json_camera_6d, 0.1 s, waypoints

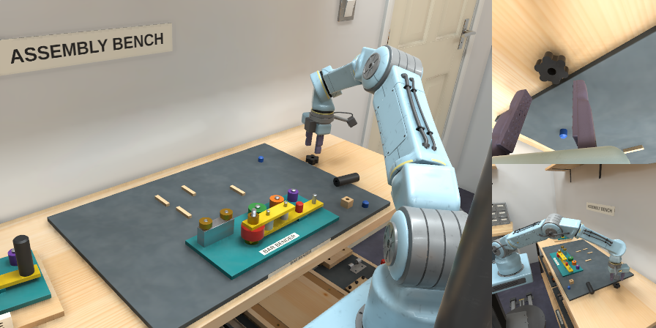R 206 -44 1375, -6 90 44, 35 43 -83, 48. Base. Camera 622, 5 -89 -44
{"arm": {"position": [0.206, -0.044, 1.375], "rotation": [0.934, -0.105, 0.341, 0.352, 0.433, -0.830], "gripper": 0.048}, "base": [0.000, 0.000, 0.000]}

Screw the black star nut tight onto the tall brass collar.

{"arm": {"position": [0.208, -0.046, 1.378], "rotation": [0.933, -0.109, 0.344, 0.356, 0.436, -0.827], "gripper": 0.048}, "base": [0.000, 0.000, 0.000]}
